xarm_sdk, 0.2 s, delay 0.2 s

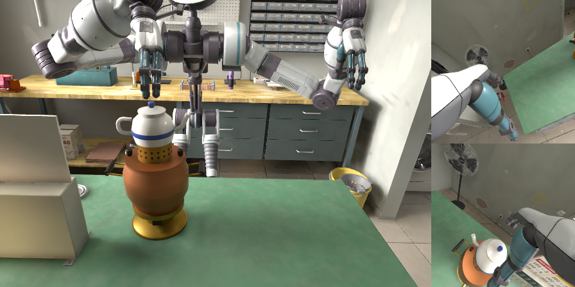R 739 -71 1280, 0 0 -100, 99 12 0, 119, tips 21 -26 145, 30 142 146, 6 143 147. L 513 549 1256, 0 0 -100, -100 0 0, 119, tips 21 14 152, 30 -130 154, 6 -130 154. Base. Camera 1518 78 1482, -90 2 -43, 1 100 2
right.set_servo_cartesian([739.3, -71.3, 1279.8, -179.8, 0.1, 96.7])
right.set_gripper_position(850)
right.move_thumb(21.4, -26.1, 144.7)
right.move_index(29.7, 142.0, 146.4)
right.move_middle(5.7, 143.3, 146.7)
left.set_servo_cartesian([513.2, 548.8, 1255.8, 179.9, 0.0, -90.1])
left.set_gripper_position(850)
left.move_thumb(21.4, 13.5, 151.9)
left.move_index(29.9, -129.6, 153.6)
left.move_middle(5.8, -130.1, 154.5)
base.move(0.0, 0.0, 0.0)

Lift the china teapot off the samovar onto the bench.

right.set_servo_cartesian([749.9, -85.5, 1262.7, -180.2, 0.1, 97.8])
right.move_thumb(21.5, -29.5, 142.7)
right.move_index(29.7, 139.1, 147.5)
right.move_middle(5.7, 140.5, 148.8)
left.set_servo_cartesian([513.5, 550.0, 1255.9, 179.9, 0.0, -90.1])
base.move(0.0, 0.1, 0.0)
